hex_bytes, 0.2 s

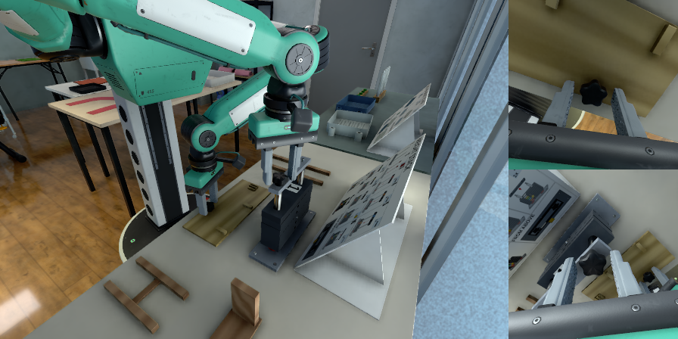R 51 257 396, 0 100 0, -95 0 -31, 41. L -120 435 523, 0 100 0, -37 0 -93, 45. Base. Camera 462, 0 53 85, 100 -1 0

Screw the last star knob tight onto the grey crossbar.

8008028058007F9249A1B800800800800800800977800800800
